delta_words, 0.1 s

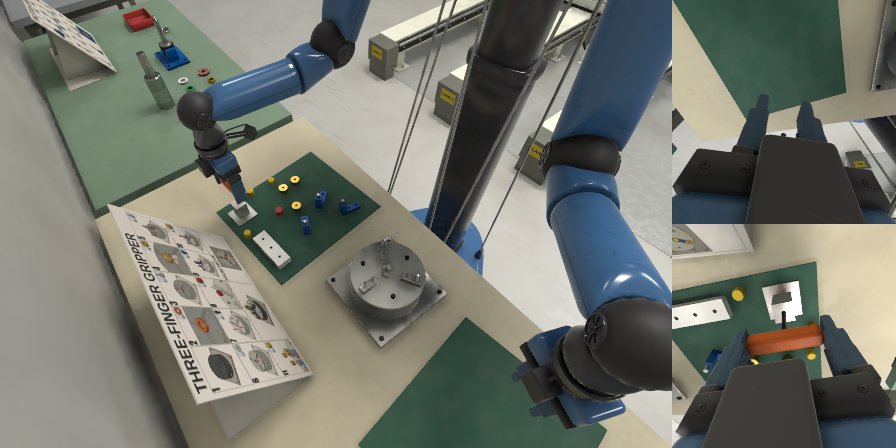R -289 645 572, 0 100 0, -67 0 74, 79. L 246 540 90, 0 100 0, -26 0 97, 35. Base. Camera 763, -4 82 57, 100 5 0

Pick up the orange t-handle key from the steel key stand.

R up 13 tipaway 0 close 10 B500500500
